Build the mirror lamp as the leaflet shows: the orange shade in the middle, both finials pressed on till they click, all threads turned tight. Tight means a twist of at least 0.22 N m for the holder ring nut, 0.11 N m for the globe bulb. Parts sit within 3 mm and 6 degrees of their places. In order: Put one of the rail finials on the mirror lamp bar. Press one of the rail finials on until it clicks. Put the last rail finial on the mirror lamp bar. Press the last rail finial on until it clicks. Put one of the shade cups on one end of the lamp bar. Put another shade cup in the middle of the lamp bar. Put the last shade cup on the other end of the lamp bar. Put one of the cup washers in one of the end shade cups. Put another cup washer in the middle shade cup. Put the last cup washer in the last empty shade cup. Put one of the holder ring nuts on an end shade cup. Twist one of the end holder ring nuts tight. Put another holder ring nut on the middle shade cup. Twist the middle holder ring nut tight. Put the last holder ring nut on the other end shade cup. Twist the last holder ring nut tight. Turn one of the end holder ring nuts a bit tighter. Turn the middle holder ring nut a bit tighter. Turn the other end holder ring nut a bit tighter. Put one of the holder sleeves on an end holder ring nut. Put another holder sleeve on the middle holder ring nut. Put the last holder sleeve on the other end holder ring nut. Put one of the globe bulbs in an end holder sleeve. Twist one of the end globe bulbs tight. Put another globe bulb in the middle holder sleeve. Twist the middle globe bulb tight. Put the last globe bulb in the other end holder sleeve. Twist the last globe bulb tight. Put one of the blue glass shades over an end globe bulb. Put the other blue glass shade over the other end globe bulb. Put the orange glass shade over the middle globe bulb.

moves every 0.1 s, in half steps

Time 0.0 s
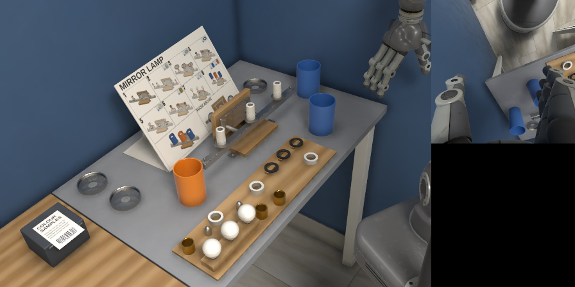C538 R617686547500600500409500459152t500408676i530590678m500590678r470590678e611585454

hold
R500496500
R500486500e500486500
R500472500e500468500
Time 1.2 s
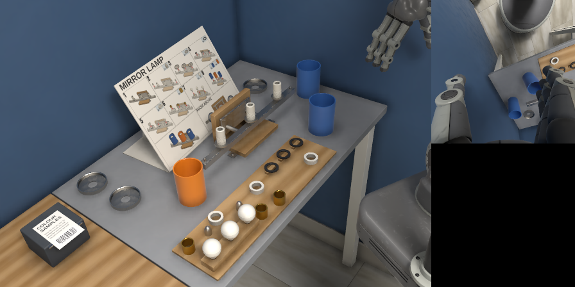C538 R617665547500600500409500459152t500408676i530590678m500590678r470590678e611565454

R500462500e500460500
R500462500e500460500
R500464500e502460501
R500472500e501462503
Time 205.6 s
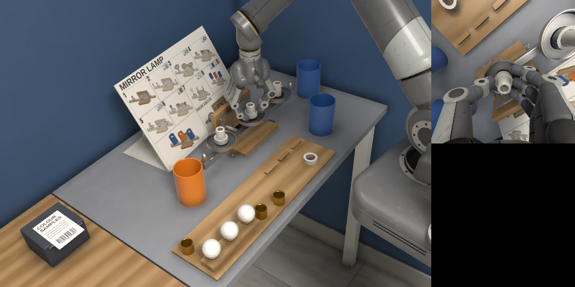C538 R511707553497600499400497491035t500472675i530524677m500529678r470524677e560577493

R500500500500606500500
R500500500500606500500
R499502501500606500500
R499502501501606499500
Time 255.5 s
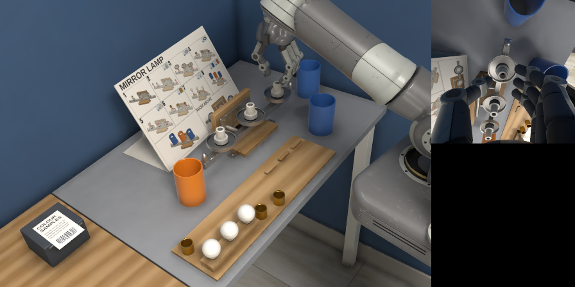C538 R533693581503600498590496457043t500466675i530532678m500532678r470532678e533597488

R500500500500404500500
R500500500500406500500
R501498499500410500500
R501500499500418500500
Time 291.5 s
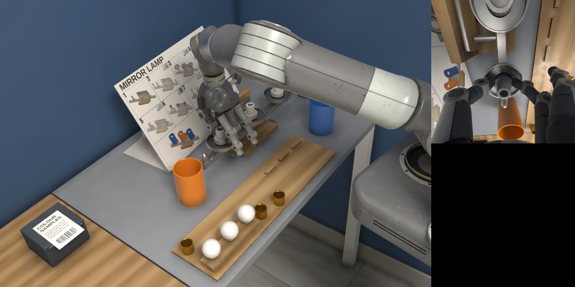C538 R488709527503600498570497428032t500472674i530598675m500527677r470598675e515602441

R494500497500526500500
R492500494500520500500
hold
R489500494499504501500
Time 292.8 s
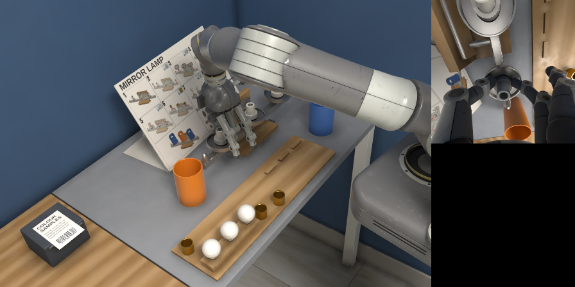C538 R489709527503600498561496421029t500473674i530595676m500525677r470595676e514603441

hold
R500500500500500500500
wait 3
Rt500515495m500475490
Rt500505499m500491498
Rt500499500m500501500
Rt500498500m500502500
Rt500497500m500502500
hold
hold
Rt500497500
hold
R492500497499502501500
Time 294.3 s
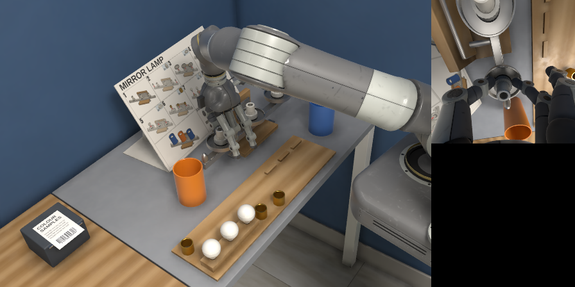C538 R489709527503600498561496421034t500471673i530595676m500528677r470595676e515603441

R485500493499504501500t500496501
R487500493499504501500
hold
Rm500498499
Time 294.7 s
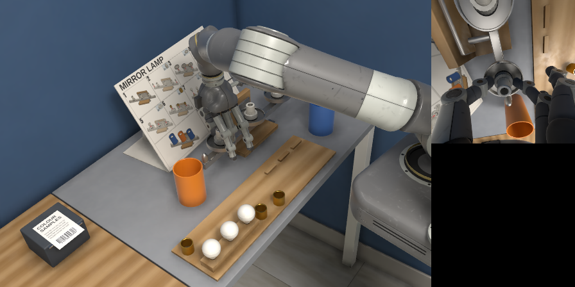C538 R487709526502600497559496419037t500469674i530595676m500530678r470595676e514604441

hold
hold
Rt500504500i500527483m500488497r500527483
Rt500513497i500521488m500474492r500521488
Rt500521493i500508496m500464485r500508496
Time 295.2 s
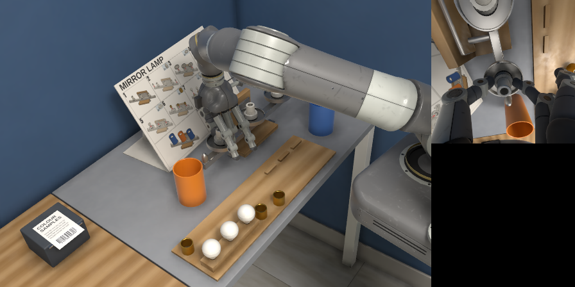C538 R487709526502600497559496419035t500470674i530609669m500529677r470609669e514604441

Ri500492505r500492505
Rt500522493i500492505m500464485r500492505
Ri500492505r500492505
R499500501500502500500i500492505r500492505
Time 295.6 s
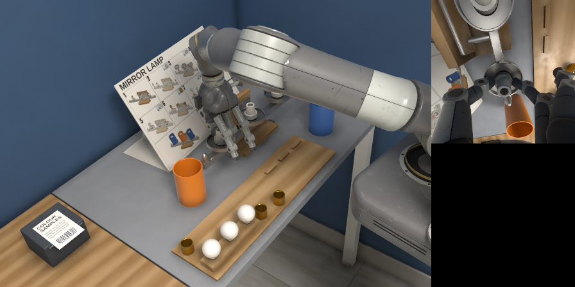C538 R487709526502600497559496419033t500472674i530606671m500528677r470606671e514604441

R499500501500508500500i500492505r500492505
R499500501500512500500
R499500501500512500500
R499500499500512500500
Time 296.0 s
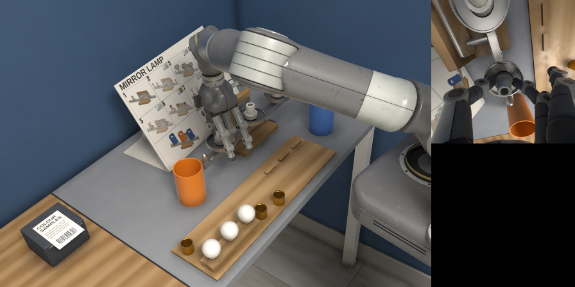C538 R487709526502600497555496416033t500472674i530599675m500528677r470599675e514604440

R499500499500512500500
R497500500500512500500
R497500500500514500500
hold
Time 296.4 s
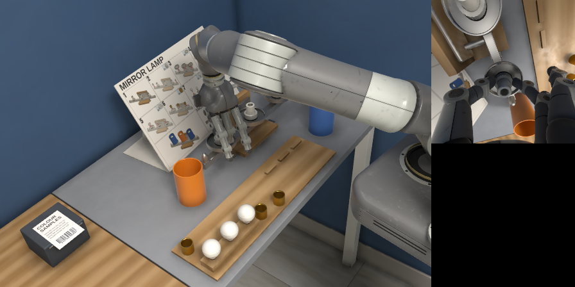C538 R488709526503600497546496412032t500472674i530598675m500528677r470598675e513605440

R496500498501506501500
hold
R496500498499502501500
hold
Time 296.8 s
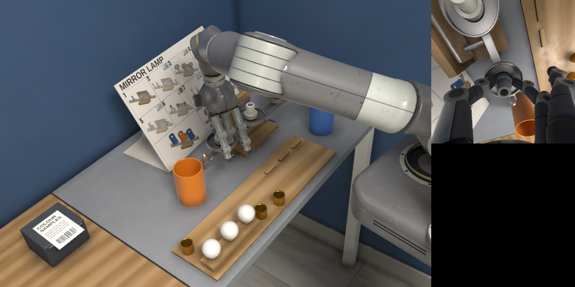C538 R488709526502600497545496411032t500472674i530598675m500528677r470598675e513605440

hold
R494500497500504500500
R493500496500506500500
R493500493500508500500
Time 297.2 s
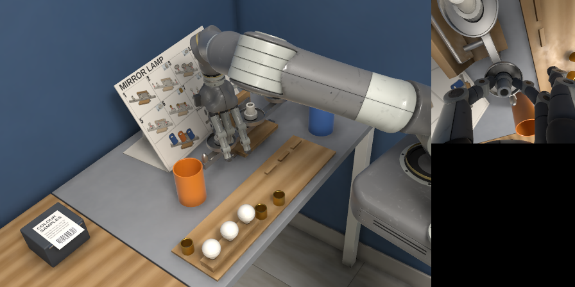C538 R488709526502600497544496410032t500472674i530598675m500528677r470598675e513606440

R493500493500510500500
R493500493499512501500
R493500493499514501500
R494502494500514500500
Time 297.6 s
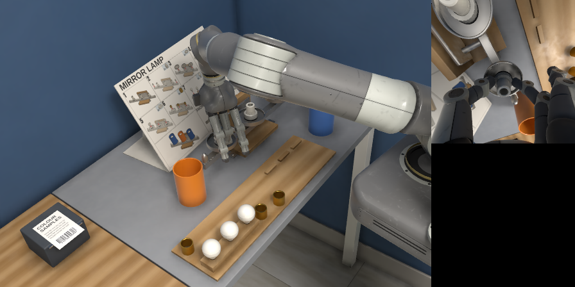C538 R488709526502600497537496407033t500472675i530598676m500527677r470598675e513606439

R496502496500514500500
R496502496499514501500
R496502496499512501500
R499500496500508500500
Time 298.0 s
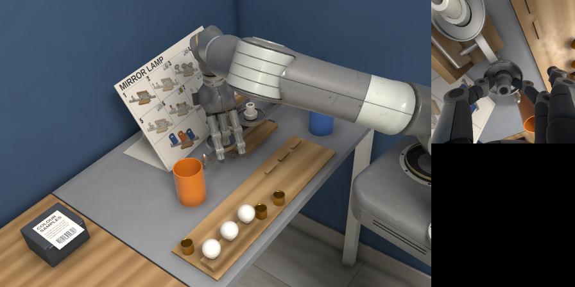C538 R487709526501600497529496404032t500471675i530598676m500527677r470598675e513608438

hold
R499502496
Rt500522491m500466485
R500500500500500500500
hold
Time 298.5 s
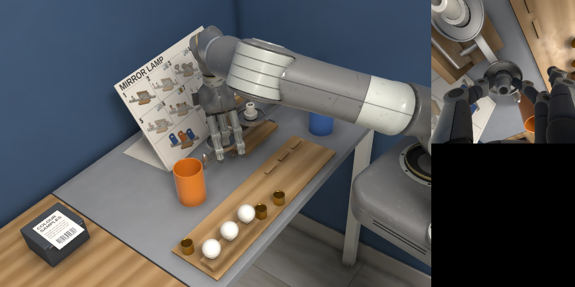C538 R487709526502600497529497404033t500471675i530598676m500527677r470598675e513608438

hold
hold
Rt500519493m500470489
Rt500508498m500487497
Rt500499500m500501500
Rt500498500m500502500
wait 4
Rt500499500m500501500
hold
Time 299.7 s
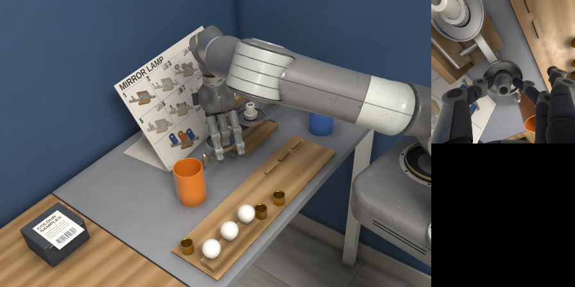C538 R487709525502600497528497404038t500469675i530598676m500530678r470598675e513608438

R500496500t500498500
R500484497499502501500
R499468496
R499452499i500508496r500508496
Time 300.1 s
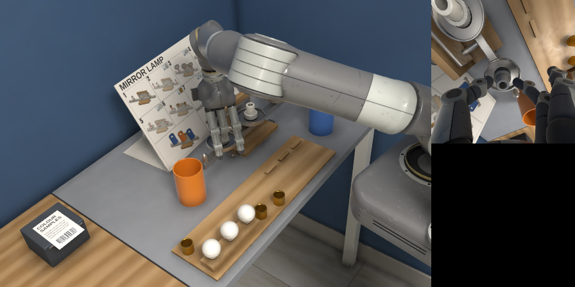C538 R487704525501600497527497404040t500467675i530598675m500531678r470598675e514605437

R499446499t500499501i500515491m500501500r500515491
R500452500i500514491r500514491
R500466500t500499501i500510493r500511493
R500480500i500511492m500501500r500511492
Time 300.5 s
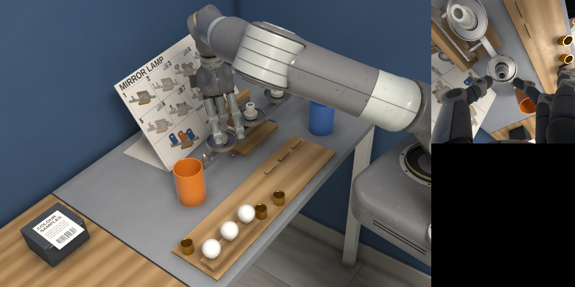C538 R487694525501600497527497404042t500466676i530614666m500531678r470615665e516600437

R500490500i500511491r500509492
hold
R501498501r500505495
Ri500502498
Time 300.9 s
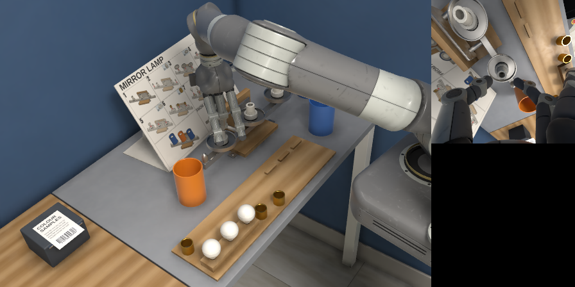C538 R487694525501600497527496404043t500466676i530623658m500532678r470622659e517599437

hold
Rt500498501m500502501r500501500
Rt500486505i500493506m500513504r500493506
Rt500466506i500481514m500530505r500481514
Rt500453501i500474517m500548500r500471518
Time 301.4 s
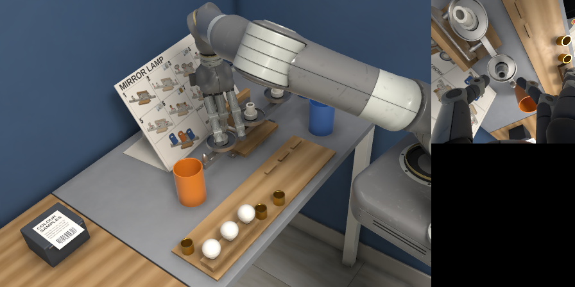C538 R487694525501600497527496404069t500453681i530617663m500546682r470617663e517599437

Rt500453495i500475514m500545496r500474515
Rt500469494i500483509
Rt500485496i500491504
Rt500494498
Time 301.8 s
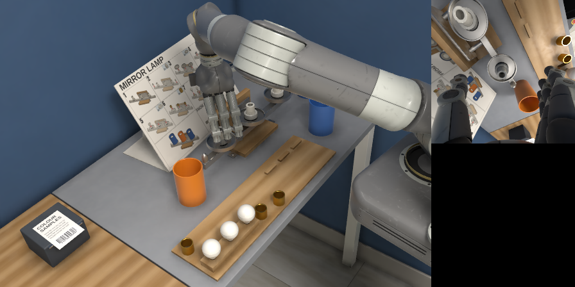C538 R487694525501600497527496404152t500409677i530592678m500589678r470592678e517599437

hold
R499500496500498500500t500506499i500493500m500494500r500493500
R495500486500490500500t500512500i500488500m500488500r500487500
R491502470500478500500i500489500m500489500
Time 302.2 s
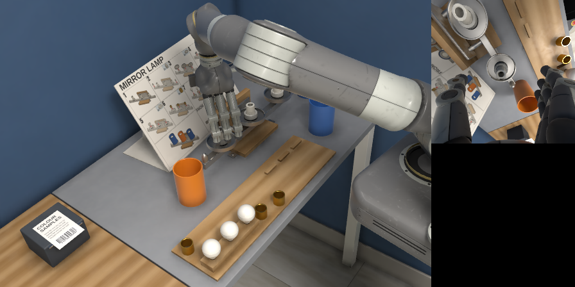C538 R487694524501600497531496405146t500414677i530583679m500583679r470583679e517599436

R486506447500462500500t500508498i500489499m500490499r500490499
R480508427500448500500t500507499i500489500m500490500r500489500
R478508419501442499500t500507500i500489500m500489500r500488500
R478508416501440499500t500507500i500488500m500489500r500488500
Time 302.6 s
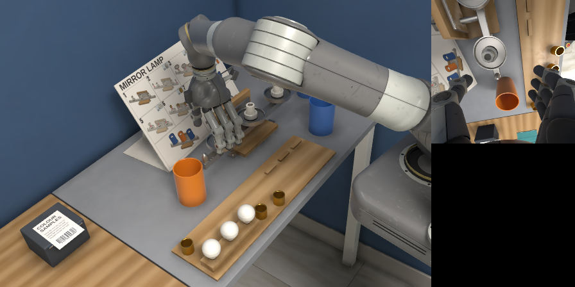C538 R483695509502600498563497422123t500423676i530569678m500570678r470569678e521594426

R476508417500440500500t500508500i500489500m500489500r500488500
R478508416499440499500t500508500i500489500m500489500r500488500
R476508417499438499500t500508499i500488500m500489500r500488500
R478510416500438500500t500509499i500488500m500489500r500488500
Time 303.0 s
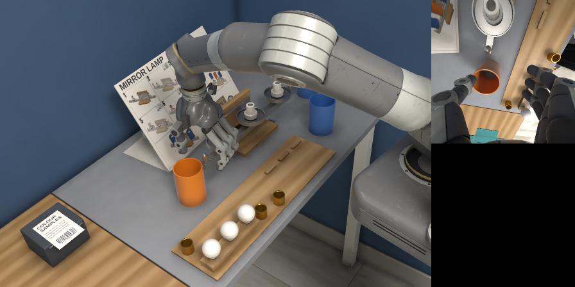C538 R477697490504600499592496461101t500432676i530555678m500556678r470555678e527588417

R478508416499440501500t500510500i500488500m500488500r500488500
R476508417497440500500t500511500i500488500m500488500r500488500
R476508417500440500500t500511500i500488500m500488500r500488500
R476508417500440500500t500511500i500488500m500488500r500488500
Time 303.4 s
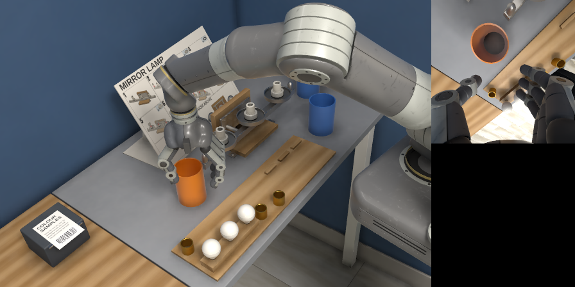C538 R472699472503600501600497507075t500444676i530541678m500542678r470540678e533583411

R478508416500440500500t500511500i500495500m500489500r500495500
R478508416500440500500t500512500i500494500m500494500r500495500
R478510416500440500500t500512500m500496500r500497500
R479514423500446500500t500512500r500497500
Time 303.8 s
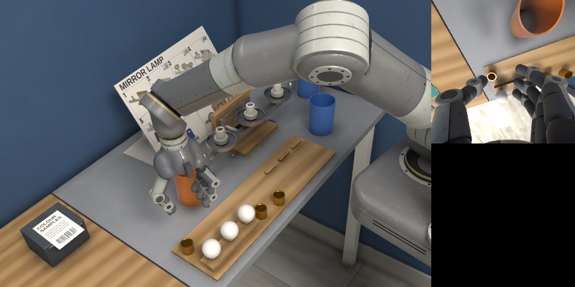C538 R467701453503600503585496552053t500456676i530532678m500532678r470533678e537581407

R483528439499456501500t500502500m500498500
R488542462497470500500t500508498i500495499m500495499r500495499
R495554483499486499500t500505500i500499500m500499500r500499500
R499554496t500507498i500497499m500498499r500497499
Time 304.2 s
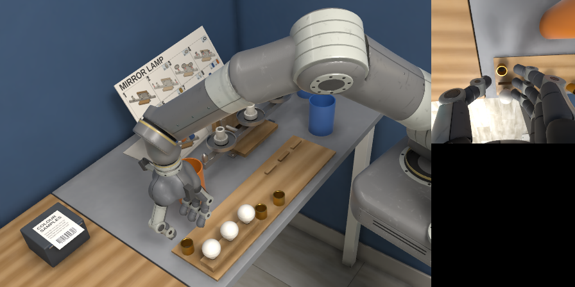C538 R464710443503600503570496571041t500464675i530529678m500529678r470529678e535585405

R501542499t500501500i500502500m500502500r500502500
R501528501t500501500
R500516503t500500501
R500508500
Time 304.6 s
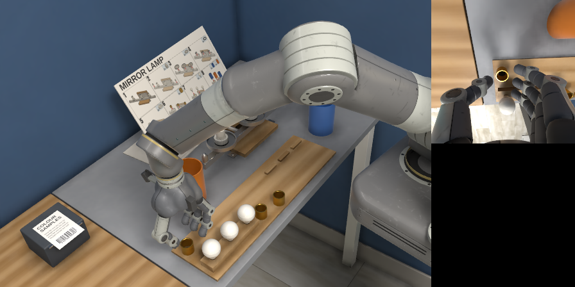C538 R464717443503600503570496571040t500467675i530530678m500530678r470531678e532588405

hold
hold
hold
hold
hold
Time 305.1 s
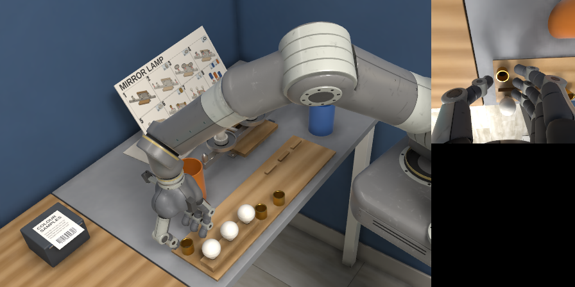C538 R464718443503600503570496571040t500467676i530531678m500530678r470531678e532588405

R503514500
R503528500e490516493
R501534499
R500532497
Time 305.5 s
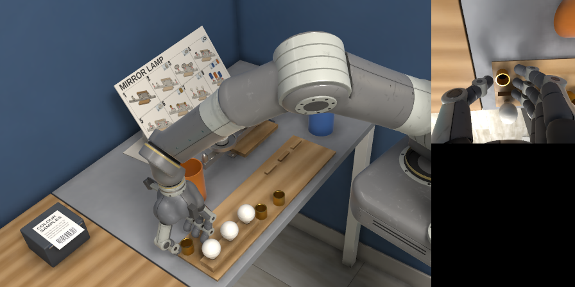C538 R464723443503600503570496571040t500467676i530531678m500531678r470531678e530591404

R501524501
R500512503500500503500
R500504500
hold
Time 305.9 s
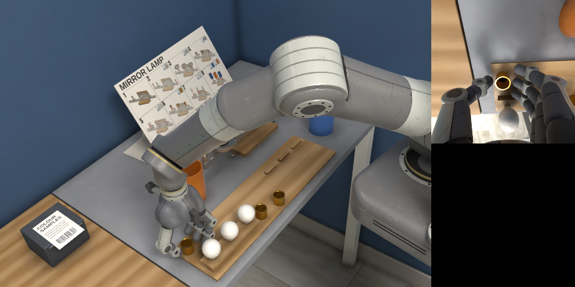C538 R464726443502600503570497571040t500467676i530531678m500531678r470531678e528593404

hold
hold
Rt500505500i500496500m500496500r500493500
Rr500491500
Rt500505500i500496500m500496500r500496500
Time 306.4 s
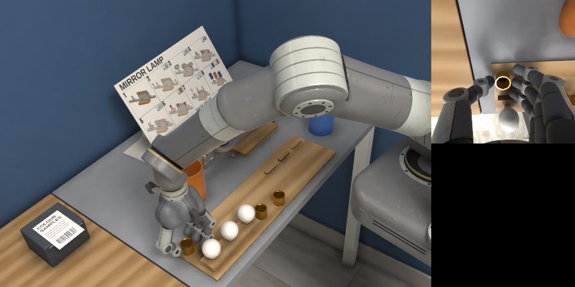C538 R464726443502600503570497571034t500470676i530527678m500527678r470524678e528593404

Rt500505500i500496500m500496500r500496500
Rt500505500i500496500m500496500
Rt500501500i500496500m500499500
Rt500502499i500501500r500501500
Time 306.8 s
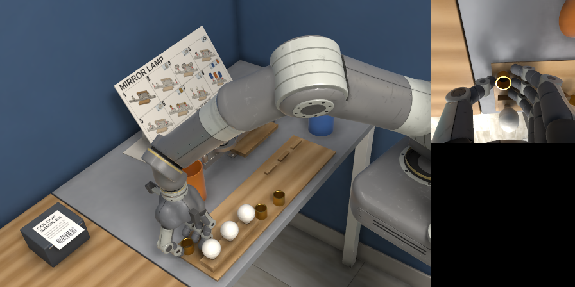C538 R464726443502600503570497571030t500473676i530523678m500526678r470522678e528593404

Rt500504498i500500499m500497499r500500499
Rt500507498i500499500m500496499r500498500
Ri500498500r500498500
Rm500495499r500498500
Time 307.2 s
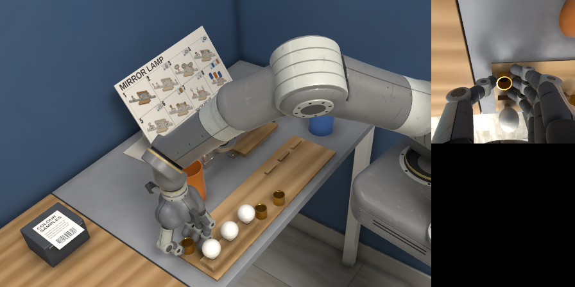C538 R464726443502600503570497571028t500475675i530523677m500527678r470521677e528593404

Ri500498500m500493499r500498500
R501496501t500505499m500492498
R501484501
R500466500r500499500
